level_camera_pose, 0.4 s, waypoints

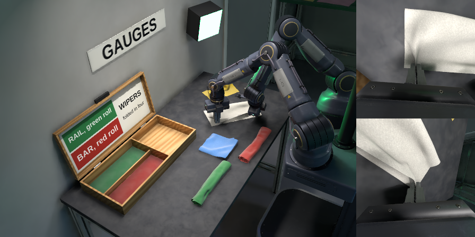R 337 1042 1351, 25 84 49, 40 -55 74, 2. L 124 1044 1304, 0 100 0, 97 0 24, 2. Base. Camera 1068, -4 62 79, 100 7 0
R584760588525584549540445574002 L531761576500600500597500524002 B500500500

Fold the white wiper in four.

R584760588525584549540445573000 L531761576500600500597500524000
